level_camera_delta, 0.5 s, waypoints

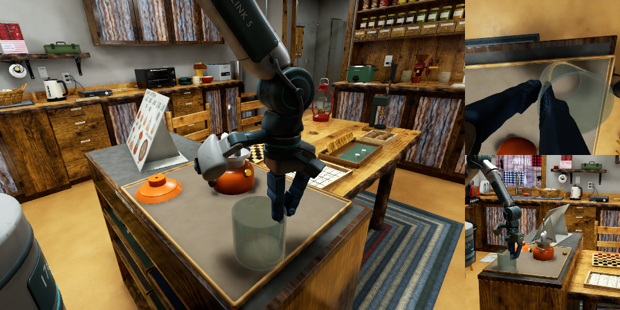R 84 302 412, 0 100 0, -94 0 -35, 5. Camera 388, -2 37 93, 100 5 0

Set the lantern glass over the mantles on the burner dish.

R500453500500500500495
